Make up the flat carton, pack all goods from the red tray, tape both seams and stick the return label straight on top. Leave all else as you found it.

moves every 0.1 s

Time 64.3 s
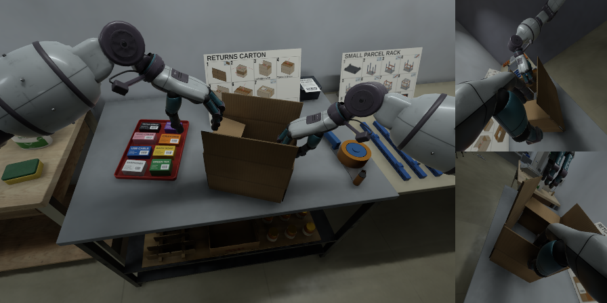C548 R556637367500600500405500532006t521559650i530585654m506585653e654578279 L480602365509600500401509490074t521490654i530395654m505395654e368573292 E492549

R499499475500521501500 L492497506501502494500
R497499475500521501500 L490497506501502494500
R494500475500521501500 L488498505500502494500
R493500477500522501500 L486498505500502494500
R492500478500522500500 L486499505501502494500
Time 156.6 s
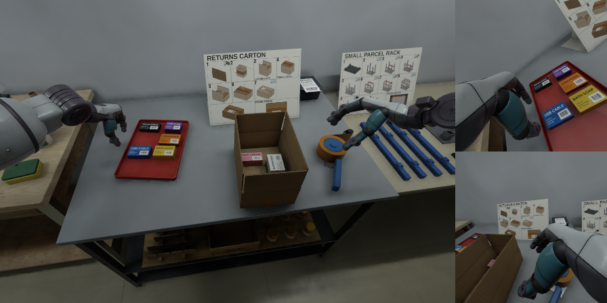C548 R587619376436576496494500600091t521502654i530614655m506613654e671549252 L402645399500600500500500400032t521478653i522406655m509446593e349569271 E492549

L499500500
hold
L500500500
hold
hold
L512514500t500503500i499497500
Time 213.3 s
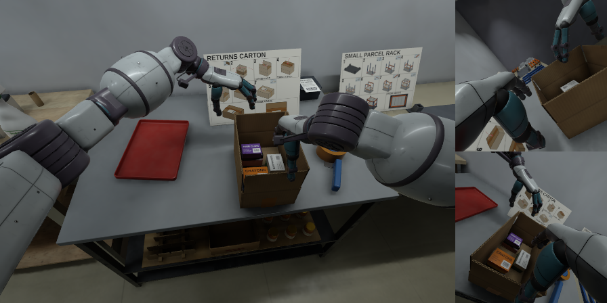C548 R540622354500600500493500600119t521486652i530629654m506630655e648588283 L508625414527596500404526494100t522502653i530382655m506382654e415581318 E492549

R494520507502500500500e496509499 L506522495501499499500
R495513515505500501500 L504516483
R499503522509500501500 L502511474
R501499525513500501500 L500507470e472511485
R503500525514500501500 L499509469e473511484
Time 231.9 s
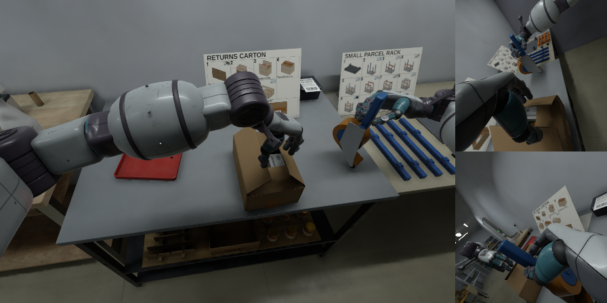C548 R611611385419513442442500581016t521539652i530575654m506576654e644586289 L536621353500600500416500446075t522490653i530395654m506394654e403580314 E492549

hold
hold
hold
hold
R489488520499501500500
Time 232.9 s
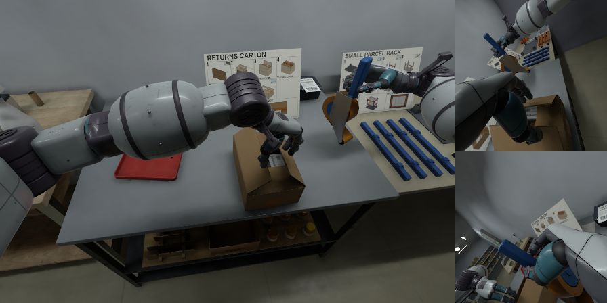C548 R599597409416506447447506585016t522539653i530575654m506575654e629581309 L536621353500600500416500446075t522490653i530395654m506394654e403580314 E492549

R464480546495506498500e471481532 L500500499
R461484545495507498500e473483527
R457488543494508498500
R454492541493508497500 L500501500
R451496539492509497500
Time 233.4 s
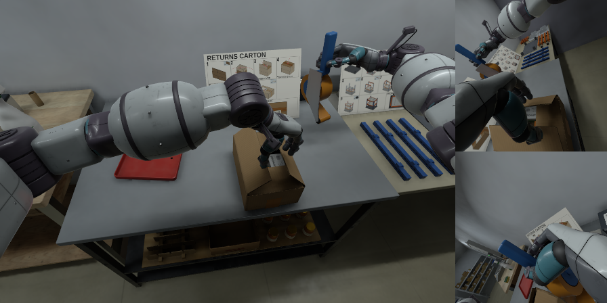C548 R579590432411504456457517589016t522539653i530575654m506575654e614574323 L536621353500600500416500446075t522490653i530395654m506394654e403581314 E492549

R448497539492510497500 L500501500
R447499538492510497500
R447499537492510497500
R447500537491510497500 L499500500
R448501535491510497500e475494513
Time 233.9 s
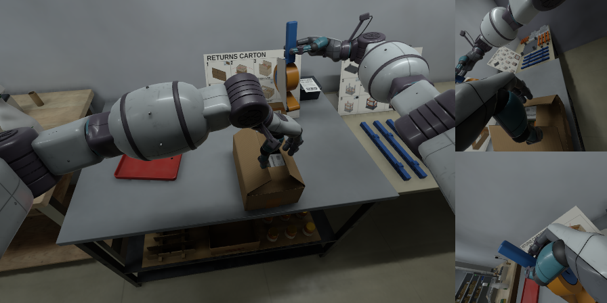C548 R553590451405503469472533590016t521539652i530575654m506576654e601572331 L536622354500600500416500446075t522490653i530395654m506394654e403581314 E492549

R450507527492510497500t505527490m501490496e485501506
R455515515493509497500e498512497 L500501499
R461527500493509498500e513525486
R466536488494508498500e524532478 L501501499
R470545477494507498500e530534473
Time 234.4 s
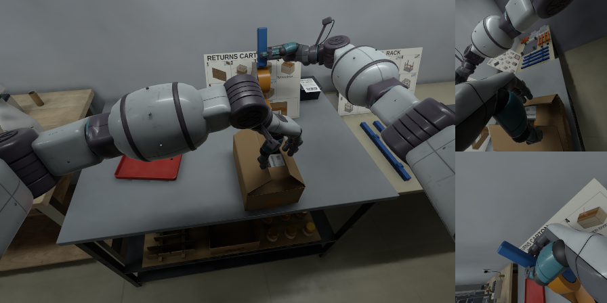C548 R531600457402505482486545588016t521539652i531575654m507576655e600579329 L536622354500600500416500446075t522490653i530395654m506394654e403581313 E492549

R473545473494506498500e527530474
R483530481496505499500e517518482
R493510492
hold
hold
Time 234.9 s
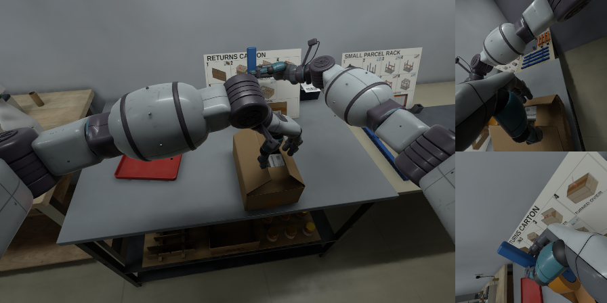C548 R524612451401505489493550587016t521539652i531575654m507577655e607587322 L536622354500600500416500446075t522490653i530395654m506394654e402581314 E492549

L500501500
hold
R500499499 L499499500
Rt507527491m500488495
hold
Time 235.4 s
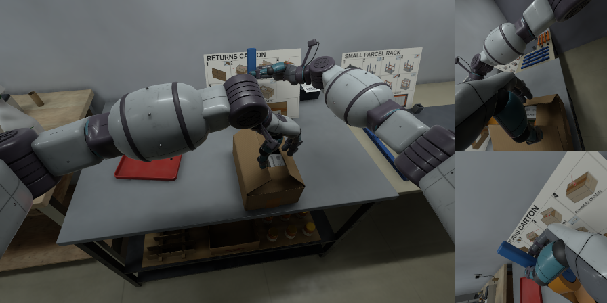C548 R523613450401506489493550586016t521539652i531575654m507577655e607587321 L536622354500600500416500446075t522490653i530395654m506394654e402581313 E492549

hold
R500503501497500500500 L500514499
R500508501494500499500 L500529499
R500515502491500499500 L500535499
R500518502489499499500 L499529501
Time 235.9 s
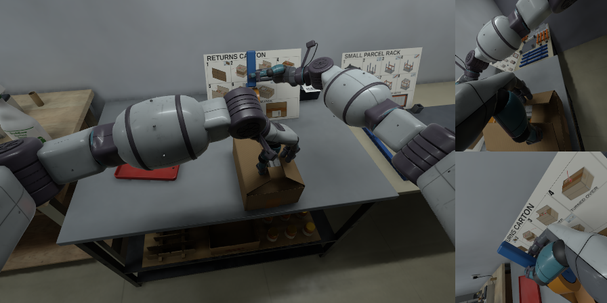C548 R524616451401505488493556583016t521539653i531575654m507576655e605587323 L536631354500600500416500446075t522490653i530395654m506394654e402586311 E492549

R500520502487499499500 L499527500
R500520502487500498500 L499528499e500511495
R499517502486500498500 L500525499t499500500
R500514500484500498500 L500521500m500500501
R500507498481500497500 L499515500
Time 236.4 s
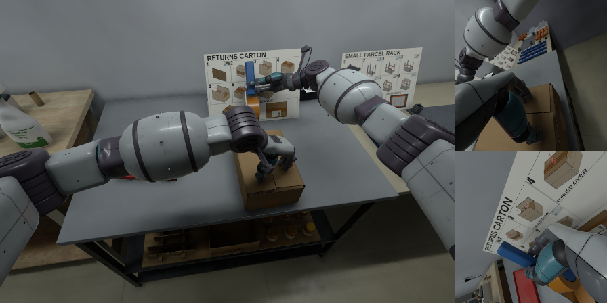C548 R524625451401504487494574567016t521539653i531574654m507577655e598585328 L536642354500600500416500446073t522489653i530395654m506396654e403591309 E492549

R501503496479501497500 Lm500498501
R501500495478501496500 L499508499m500497501
R501499495478500496500t511527491i498484494m500485494
R500495495481500497500t514527491m499483493e490481511 Li500500501
R500491495485500498500t518527491i499486495m499481492
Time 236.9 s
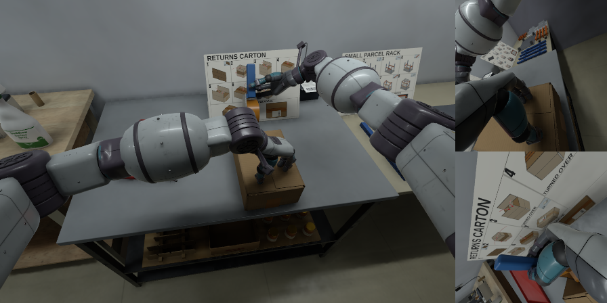C548 R524626449401504487499592538017t512539652i529571653m508582656e593577332 L536642354500600500416500446073t522489653i530395654m506396654e403591309 E492549

R501485495491500498500i500488495m499483493 Lm500496502
R502480494t523528491i500488496m499482493 Lm500496501
R502477494496499499500 Lt498501501
R502476493497499500500t525528491
R501476489501499500500 Li501499500m500496501
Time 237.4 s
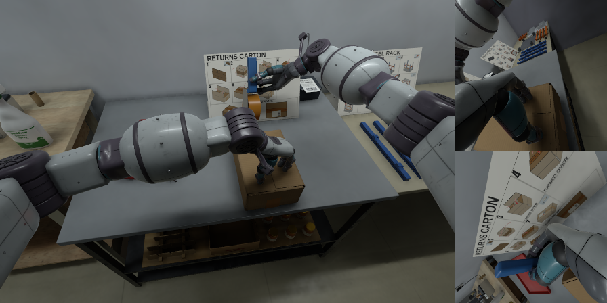C548 R524617447401505487500594533017t510540651i530570654m509584656e600573331 L536642354500600500416500446073t522489654i529395655m506395655e403591309 E492549

R503476483507500501500 Lt498501500m500496501
R505473475515499502500e551501472
R506472469520499504500t525527490i499489495m497480492e555503465 Lt499500500i500501500m500499500
R506474465523499504500 Lt499496500i500503500m500501500
R505476463524499504500 Lt500493500i500505500m500503500
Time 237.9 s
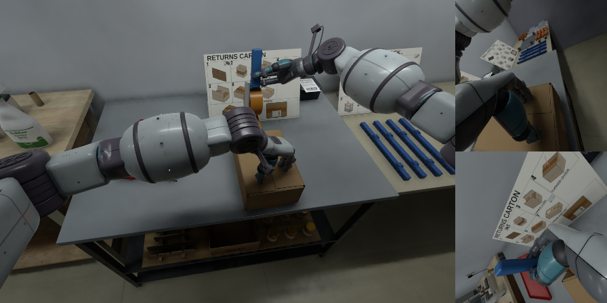C548 R526604435401505488497579561017t510540651i529571654m508584656e624575317 L536642354500600500416500445073t522489654i530395655m506395654e403591309 E492549

R505479461524499504500 Lm500502500
R506482460524499504500
R506486460525499504500 Lt500495500i500504500
R505489460525499505500e524520460 Lt500496500i500503500m500501500
R504494461523499505500t524528490m499478491e518523462 Lt500498500i500502500m500500499
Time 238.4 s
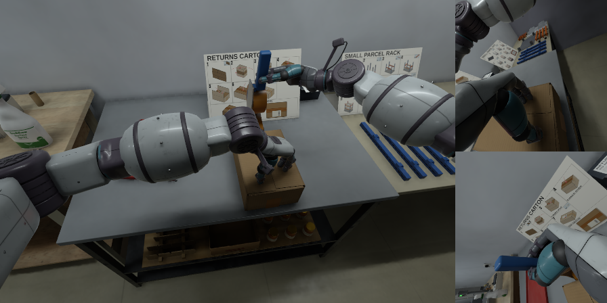C548 R528597416401505490493542591017t512540651i529571654m507583656e641583296 L536642354500600500416500446073t522489654i530395655m506396654e403591309 E492549

R505496463522499504500e513525464 Lt500499500i500501500m500499500
R504499465521499503500m500480492e507532465
R504501466520499504500m500482493e500539464 Lt499500500
R503504466519499504500m501480492e493545463 Li500501500
R504507466520499504500e485550461 Li501500500
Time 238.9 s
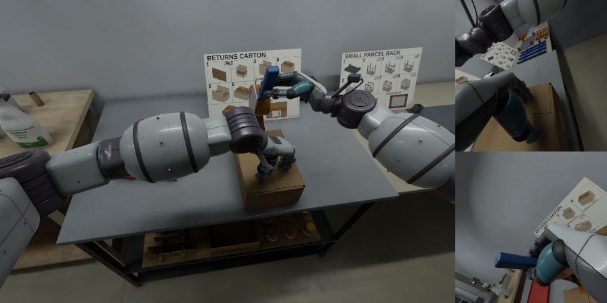C548 R530596398400503491491502600017t514539652i529572654m506581655e643602277 L536642354500600500416500446073t522489654i530395655m506395654e403591309 E492549

R504510466521499503500e479553461
R504510466520499503500e476549462
R504507468517499503500e477541465
R504501471512499503500e485527470
R504499474507499502500e494514476 Lm500499500
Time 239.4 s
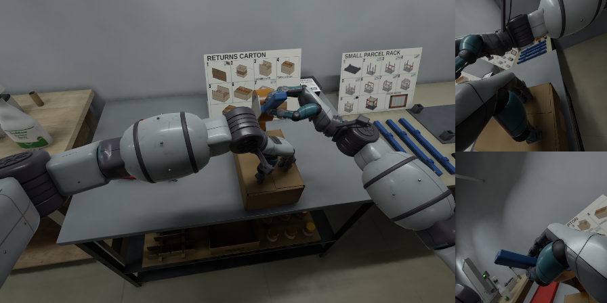C548 R532599381400502491491467594017t517539652i529572654m506580655e632624259 L536642354500600500416500446073t522489654i530395655m506395654e403591309 E492549

R503497476505499501500e501507479 Lt500501500
R503498479503499501500e502504481
R502500486501499501500e503502488
hold
Rt515529489i500485494m500486493
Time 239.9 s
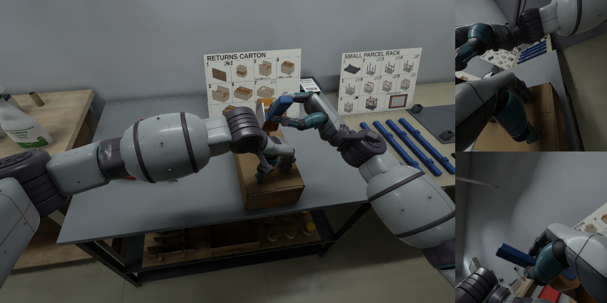C548 R534597372400500491492459591017t522538653i529573654m506577655e631628251 L536642354500600500416500446073t522489654i530395655m506395654e403591310 E492549

hold
L498507500
R500502500 L492496500500501500500
R500502499498500499500 L481483501500503500500
R500501495 L460479503501506500500i499500500
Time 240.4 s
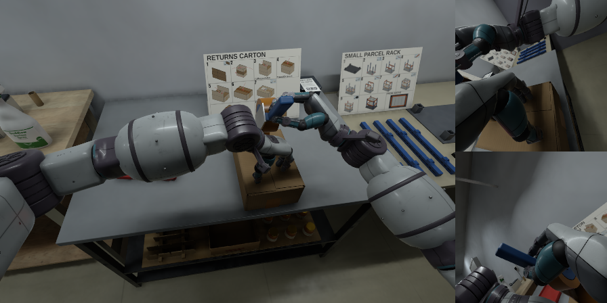C548 R533597371400500491491459591017t523538653i530573654m506577654e631627250 L532639353500600500415500447074t522489654i531395655m506394654e399589308 E492549

R500501490 L442485505500508500500e451476482
R500502486 L435494511499509500500
R501502484 L440495519498509499500
R502504482 L453497532497509499500
R504504479i499484495m501488495 L465500545497508500500
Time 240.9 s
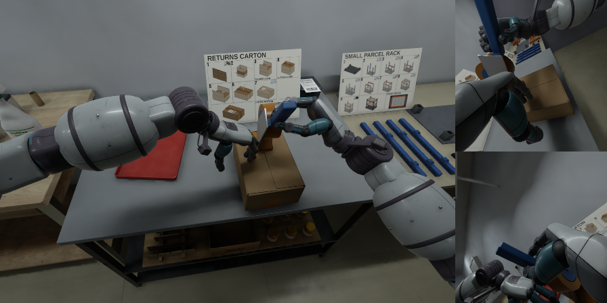C548 R535597365400501491491459591017t524538653i530574654m505576654e634627244 L505635362501600499408501460075t522490654i529395655m506394654e380580300 E492549

R504504476e500505474 L479501560496508500500
R504503473 L488502570495507500500
R504503472 L494502574495506499500e545495531
R504502471 L496503573496506499500e552494532
R504503470 L503505567497505500500
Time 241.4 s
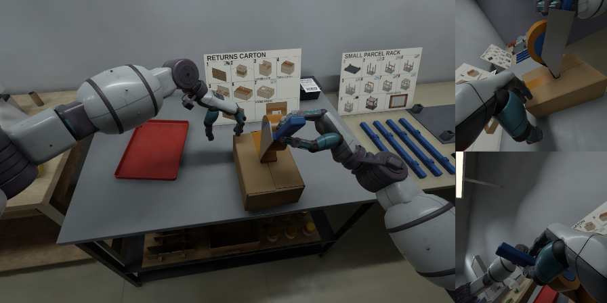C548 R537597351400501491492459591017t524538653i529574655m506576654e634628229 L498635395502600491404500473075t522490654i529395655m506394654e396577312 E492549

R504503468t511528489m500487494 L511510559498504500500
R504502466499499500500 L526515544499503501500
R504503464e504493463 L540521529500502501500
R505504463499499500500e502493462 L551525513
R505504463500499500500e500493461 L553525504
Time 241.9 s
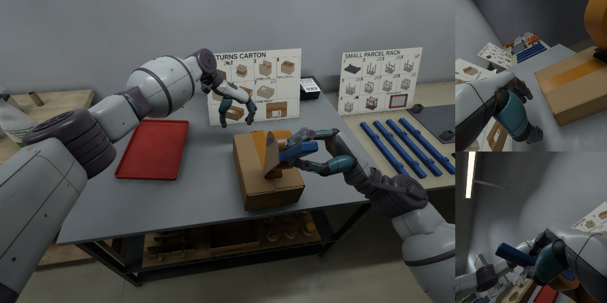C548 R539597333400501491492458590017t524538653i529574655m506577654e634627211 L512643415503599487402500478075t522490654i529395655m506394654e430578323 E492549

R504507465500499500500e494497462 L543521497501500501500
R503510469501499500500e491499465 L530515494
R503512473502499501500t511529490e488501468 L516510492
R502513475502499501500 L509506490
R503514475503499501500 L505503491
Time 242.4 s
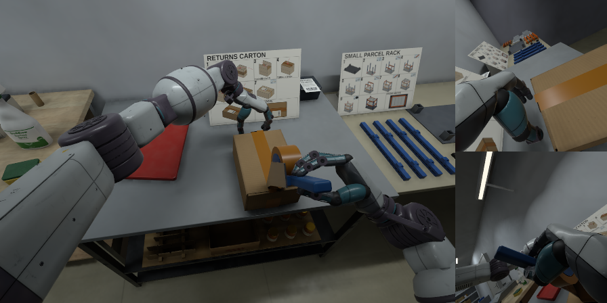C548 R541601318400500491492452587018t521537653i529572654m506578655e627628193 L526650412502599488402499478075t522490654i529395655m506394654e439581323 E492549

R503517474504499500500i500486495 L505504491
R504522473510499501500 L504503494
R504527472516499502500i499488495e459518477 L502502497
R504532472521499503500e454521484
R504535473524499503500e458520492 Li501499500
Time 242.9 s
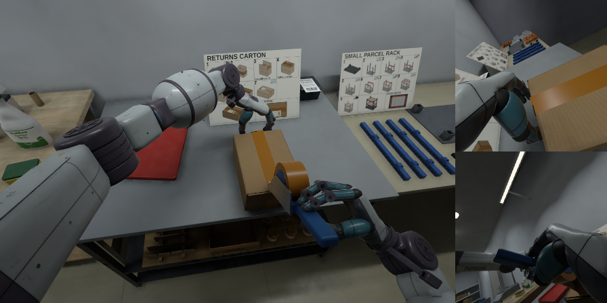C548 R543612303400499492494431572018t520537653i529572654m506578655e608636180 L528651410502599488403499478074t522490654i529395655m506394654e438582323 E492549

R504539476525499503500e463519500
R503542479525498503500e469518508 Li502499500
R502544482525498503500e475517515
R502545485525497503500e479516521
R502548489525497503500e484515527
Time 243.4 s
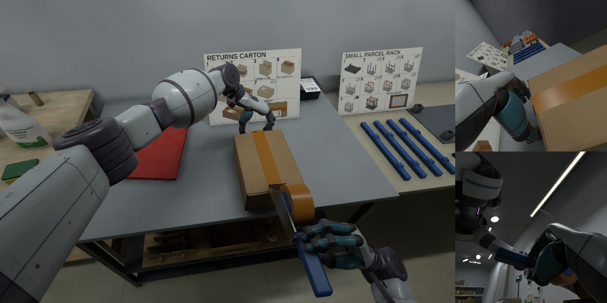C548 R545632291400497492501405532018t520537653i529572654m506578654e590645183 L528651409502599488403500477075t522490654i530395655m506394654e437582323 E492549

R501550494525498502500e494513533
R500552499525498502500e497513538
R499552503525498502500e501512543
R498548507523498502500t515531489i500488496e513507544
R498543510520498501500e529500543
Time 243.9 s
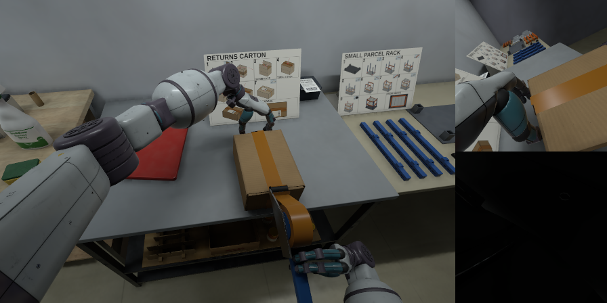C548 R545657290401494490508401486018t521537653i529572654m506578654e588651201 L528651410502599488403499477075t522490654i530394655m506394654e437582323 E492549

R498538512517498500500e549491546
R498536511515498500500e561482549
R499534509513499499500e561477550
R500529505509499498500e546479542
R500524502505499498500e532483532
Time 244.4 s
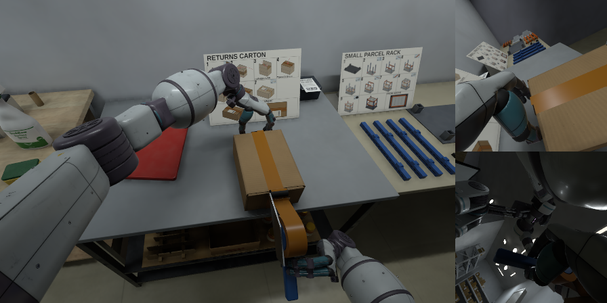C548 R544674294401493487511410459018t520537653i529572654m506578655e611644224 L528651410502599488403499477075t522490654i530394655m506394654e437582323 E492549

R500521500502499498500e524486527
R500519500502500498500e521486527
R501518502502500498500e518486528
R501518501502500499500e514487528
R500512501t512529489e509492520 Lt500500499
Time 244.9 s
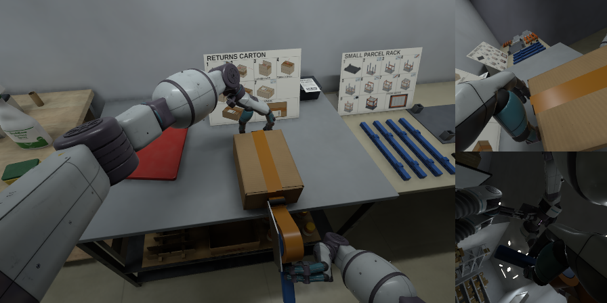C548 R544684293401494487512413453017t523537653i529573654m506577654e620639237 L528651410502599488403499477075t521490654i530394654m506394654e437582323 E492549

R500505502 Li501501500
hold
R500499503499500498500
Lt501500500
Rt510529490m500488495
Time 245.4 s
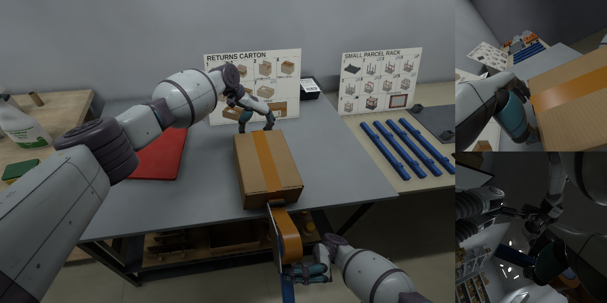C548 R544685293401495487511413452017t524537653i529573654m506576654e621638239 L528651410502599488403499477075t521489653i530394654m506394654e437582323 E492549

R501496501 Lt501501501i501501501
R501477492
R503456483496501498500e527484462
R503440481487501497500t507528489e528482448 Lt502500500
R503434485478501496500t504527490m500491496e526479448
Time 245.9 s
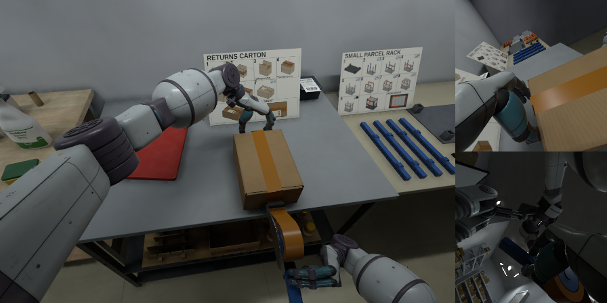C548 R545671287401496488508410457014t532539653i529576655m506571652e629632226 L528651410502599488403500477075t521490653i530394655m506394654e437582323 E492549

R502432493472501497500t499524491i500483494m500496498e518481448
R502435499470501497500t496524492e508486446 Li501501499
R503442506468501497500t495524492e493496443 L499501501
R505445512467501497500t490524492m501499500e485500446 L499500503t499500500
R506449517466501497500t485523492e484500454 L499499504
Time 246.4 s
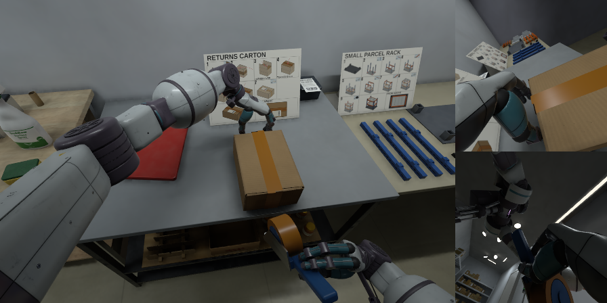C548 R547640288401499490500400508011t538541652i528577655m506567651e633626200 L528651410502599488402499478074t522490653i531395654m506394654e438582323 E492549

R506452522465501497500e491495464 L497498505i499499500
R507457526465502497500t485521492i501483494e499491473 L494495506
R508460528466502497500t485520492e504488480 L489491507499500500500
R509465531466502497500e504490486 L483487508498500500500
R511468534466502497500t486522492m500497498e505491492 L478481509497500500500
